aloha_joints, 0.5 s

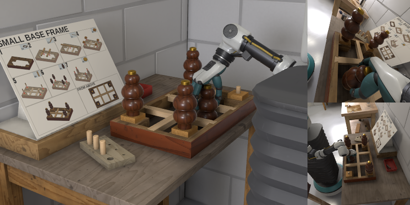R joints 15 16 102 47 -92 -49, 462 -219 75, 0 0 -100, 50 87 0, 59, tips 15 8 124, 24 84 125, 6 81 125, -10 40 63, -21 39 57. Torso joints 404. Base. Camera -251 940 566, 59 -73 -34, -78 -62 -1
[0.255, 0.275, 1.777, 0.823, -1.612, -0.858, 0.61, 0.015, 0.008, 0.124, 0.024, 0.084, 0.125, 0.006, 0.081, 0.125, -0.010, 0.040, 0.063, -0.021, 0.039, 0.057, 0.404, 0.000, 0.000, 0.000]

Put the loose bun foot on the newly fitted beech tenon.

[0.275, 0.294, 1.839, 0.848, -1.667, -0.798, 0.46, 0.016, 0.027, 0.123, 0.023, 0.072, 0.124, 0.006, 0.072, 0.123, -0.010, 0.040, 0.058, -0.021, 0.040, 0.054, 0.404, 0.000, 0.000, 0.000]
